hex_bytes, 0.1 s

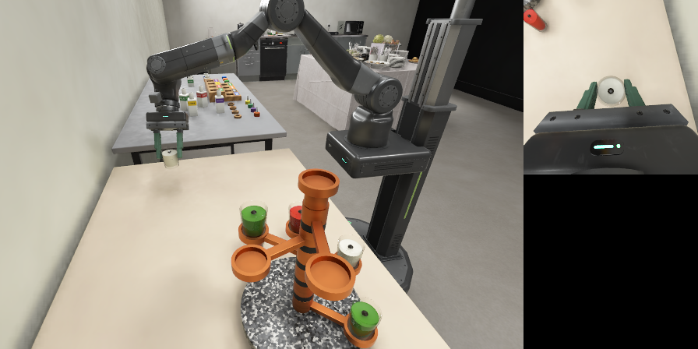R -271 350 698, 4 87 -49, -100 0 -8, 48. Camera 502, 0 51 86, 100 0 0

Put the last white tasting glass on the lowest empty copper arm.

90D792835800800800AE5
